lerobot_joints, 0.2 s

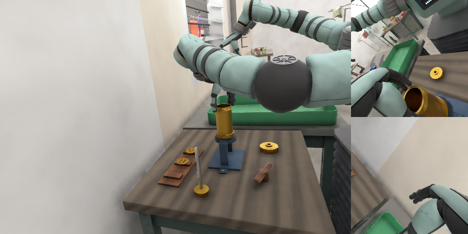R joints 108 91 -69 113 112 -91 78, 540 -278 294, 0 0 -100, 100 0 0, 81, tips 13 -10 103, 18 89 104, 3 90 105. L joints 96 36 -55 69 154 -112 -33, 541 22 191, 0 0 -100, 58 82 0, 62, tips 13 -2 104, 18 -77 105, 3 -76 105. Torso joints 151. Camera 459 694 391, 32 -89 -31, -95 -29 -14
{"right_j1.pos": 108.2, "right_j2.pos": 90.6, "right_j3.pos": -68.5, "right_j4.pos": 113.5, "right_j5.pos": 112.1, "right_j6.pos": -91.1, "right_j7.pos": 78.2, "right_grip.pos": 100, "right_thumb_x.pos": 12.6, "right_thumb_y.pos": -10.3, "right_thumb_z.pos": 103.3, "right_index_x.pos": 17.8, "right_index_y.pos": 89.0, "right_index_z.pos": 104.3, "right_middle_x.pos": 3.4, "right_middle_y.pos": 89.6, "right_middle_z.pos": 105.3, "left_j1.pos": 96.3, "left_j2.pos": 36.5, "left_j3.pos": -55.3, "left_j4.pos": 69.0, "left_j5.pos": 153.8, "left_j6.pos": -112.3, "left_j7.pos": -32.5, "left_grip.pos": 77, "left_thumb_x.pos": 13.2, "left_thumb_y.pos": -1.6, "left_thumb_z.pos": 104.3, "left_index_x.pos": 17.8, "left_index_y.pos": -76.6, "left_index_z.pos": 105.3, "left_middle_x.pos": 3.1, "left_middle_y.pos": -76.3, "left_middle_z.pos": 105.2, "t1.pos": 151.1}

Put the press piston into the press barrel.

{"right_j1.pos": 108.3, "right_j2.pos": 90.5, "right_j3.pos": -68.6, "right_j4.pos": 113.5, "right_j5.pos": 112.1, "right_j6.pos": -91.2, "right_j7.pos": 78.3, "right_grip.pos": 100, "right_thumb_x.pos": 12.6, "right_thumb_y.pos": -10.3, "right_thumb_z.pos": 103.3, "right_index_x.pos": 17.8, "right_index_y.pos": 89.0, "right_index_z.pos": 104.3, "right_middle_x.pos": 3.4, "right_middle_y.pos": 89.6, "right_middle_z.pos": 105.3, "left_j1.pos": 97.6, "left_j2.pos": 41.4, "left_j3.pos": -54.6, "left_j4.pos": 71.2, "left_j5.pos": 154.8, "left_j6.pos": -111.0, "left_j7.pos": -27.7, "left_grip.pos": 77, "left_thumb_x.pos": 13.1, "left_thumb_y.pos": -1.9, "left_thumb_z.pos": 104.3, "left_index_x.pos": 18.0, "left_index_y.pos": -77.0, "left_index_z.pos": 105.4, "left_middle_x.pos": 3.0, "left_middle_y.pos": -76.0, "left_middle_z.pos": 105.2, "t1.pos": 151.1}
